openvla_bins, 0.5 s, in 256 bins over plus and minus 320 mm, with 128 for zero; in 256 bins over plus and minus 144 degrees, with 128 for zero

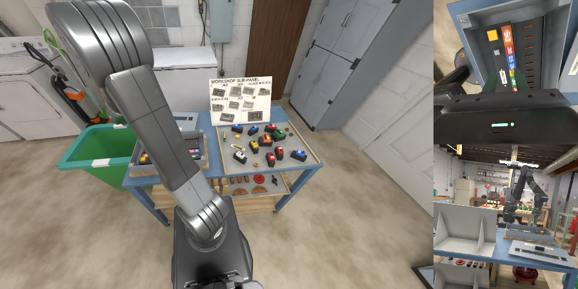R -314 4 728, 0 68 74, -2 -74 68, 36. Camera 667, 0 -67 -74

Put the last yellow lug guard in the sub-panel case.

180 113 141 128 134 135 85
